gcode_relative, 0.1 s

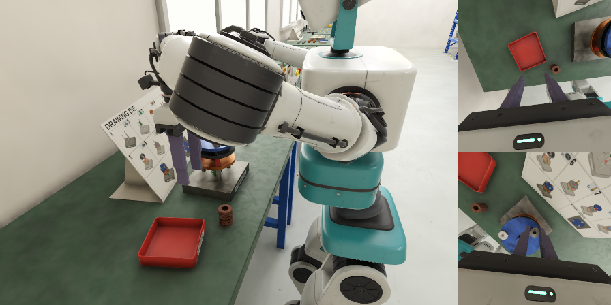R 467 -58 1033, 0 0 -100, 63 -78 0, 25. L 365 239 1066, 0 0 -100, -6 -100 0, 54. Base. Camera 112 724 1394, 28 -84 -47, -96 -29 -5

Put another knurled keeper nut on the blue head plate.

T1 G91 G1 X-0.3 Y0.1 Z-0.6 A0.0 B0.0 C0.0 S0.4
